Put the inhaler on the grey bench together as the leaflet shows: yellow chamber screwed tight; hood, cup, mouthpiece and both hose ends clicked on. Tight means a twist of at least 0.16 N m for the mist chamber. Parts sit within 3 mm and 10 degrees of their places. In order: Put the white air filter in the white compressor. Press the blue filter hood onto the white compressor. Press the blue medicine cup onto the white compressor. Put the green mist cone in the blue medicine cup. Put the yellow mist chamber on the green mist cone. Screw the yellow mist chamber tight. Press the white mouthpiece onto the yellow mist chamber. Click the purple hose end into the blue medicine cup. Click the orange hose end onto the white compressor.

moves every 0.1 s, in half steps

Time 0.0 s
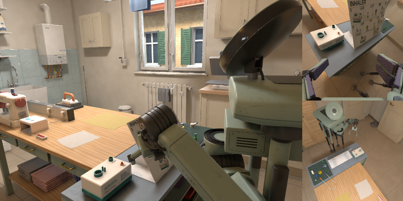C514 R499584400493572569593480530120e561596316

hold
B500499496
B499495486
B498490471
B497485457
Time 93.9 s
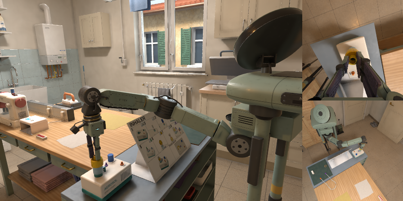C514 R441600434500600500446500584020e515565478

R501500502502616501500
R501500502502614501500
R502500501502612499500
R502500501502614499500
R502500501502614499500
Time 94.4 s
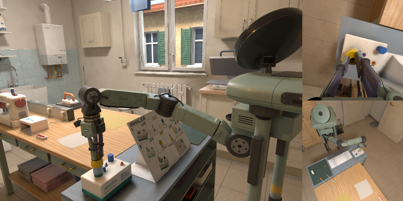C514 R441601434500600500534500594020e516563478

R502500501502616501500
R502500501502614501500
R502500501501614498500
R502500501501614498500
R502500499500612500500
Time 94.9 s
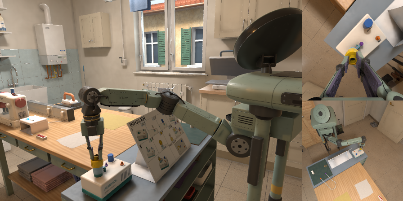C514 R441601434500600500600500510020e518559477

R502500499500610500500
R502500499500596500500
R502500499500564500500
hold
hold
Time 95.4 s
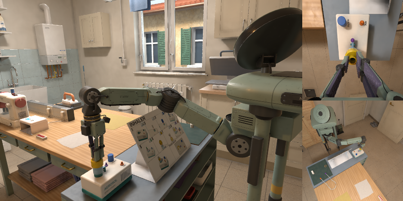C514 R441601434500600500583500445020e519557477

hold
R501500498501500498510
hold
hold
hold
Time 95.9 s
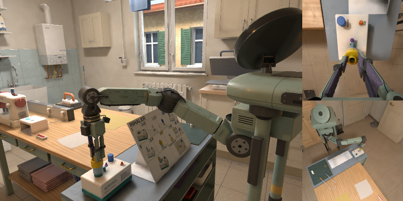C514 R441601434501600501583500445030e518557476

R499500502500474500500
R500500500500432500500
R500500500500398500500
R500500500498386499500
R500500500498386499500
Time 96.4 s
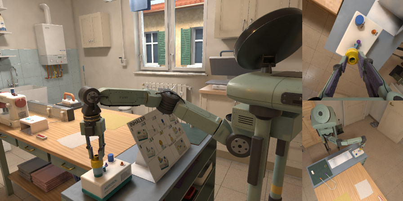C514 R441601434500600501600500493030e517559477

R499500502500388500500
R500500500500388500500
R500502500500384500500
R500502500500386500500
R500500500500386500500
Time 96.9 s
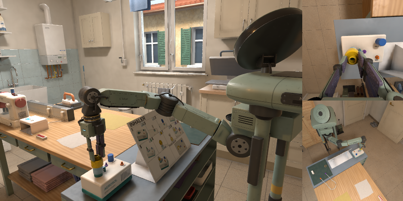C514 R441601434500600501550499587030e516562478

R500500500498384499500
R500500500500386500500
R500500500501384498500
R501500498501386498500
R500500500498386499500
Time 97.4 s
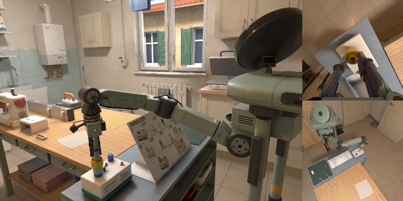C514 R441601434501600501451500587030e515565478

R500500500500388500500
R500500500500386500500
R501500498500384500500
R500500500500384500500
R499500502500386500500
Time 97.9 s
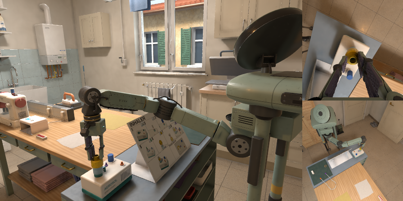C514 R441601434500600501400500505030e514567479

R500500500501384498500
R500500500501386498500
R500500500500386500500
R500500500498388499500
R500500500498386499500
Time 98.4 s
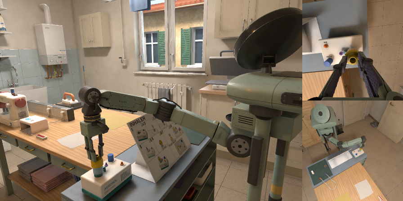C514 R441601434500600500444500417030e514569479

R500500500500386500500
R500500500500412500500
R500500500500452500500
hold
hold
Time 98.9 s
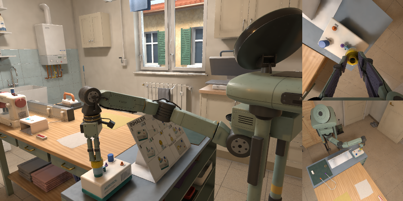C514 R441601434500600500503500400030e513570479

R500500500500502500470
hold
hold
hold
hold
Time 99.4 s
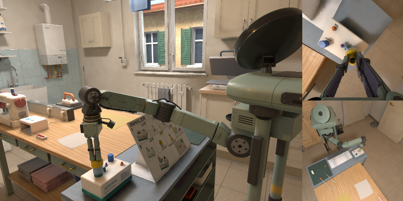C514 R441601434500600500502500400021e513570479

hold
hold
hold
hold
hold
R500500500502526501500
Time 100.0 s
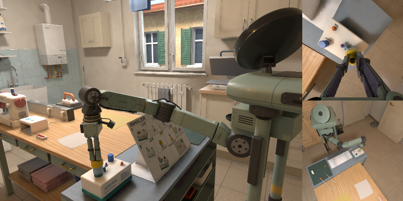C514 R441601434500600500501500400020e513570479

R500500500502556501500
R500500500500586500500
R500500500500604500500e497500497
R500500500502614501500
R500500500502614501500
